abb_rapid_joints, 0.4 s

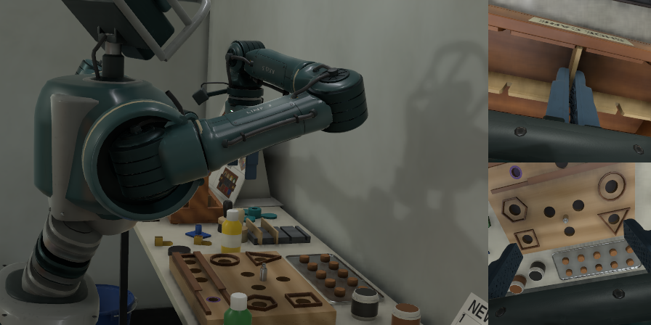R joints 108 6 -79 108 -69 96 -75, 284 50 259, 0 0 -100, 0 100 0, 110. L joints 20 99 -47 78 105 -66 -23, 304 649 38, 0 0 -100, 6 100 0, 4. Torso joints 353. Base. Camera -148 -1344 574, 29 93 -21, 96 -29 5
T_ROB_R: MoveAbsJ [107.8,6.0,-78.8,108.3,-69.0,96.3,-74.7], vmax, fine, tool0;
T_ROB_R: g_MoveTo 110.0;
T_ROB_L: MoveAbsJ [19.7,98.8,-46.7,78.4,104.6,-66.0,-22.9], vmax, fine, tool0;
T_ROB_L: g_MoveTo 4.1;
Set_torso [352.9];
Set_base [0.0,0.0,0.0];

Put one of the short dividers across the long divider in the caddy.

T_ROB_L: MoveAbsJ [19.7,98.9,-46.8,78.4,104.7,-66.0,-23.0], vmax, fine, tool0;
T_ROB_L: g_MoveTo 17.1;
